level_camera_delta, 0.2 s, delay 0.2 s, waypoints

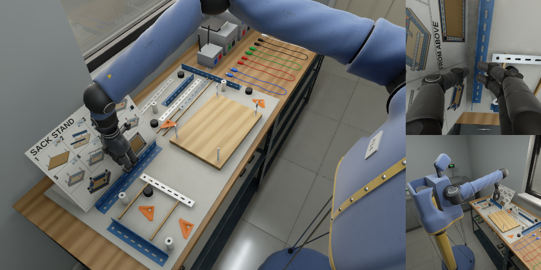R -318 902 611, 0 100 0, 85 0 -53, 13, tips 0 -19 176, 15 17 178, -15 17 178. Base. Camera 987, -2 77 64, 100 2 0

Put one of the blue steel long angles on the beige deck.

R500539497500500500492t500504500i500496500m500496500 B500501500
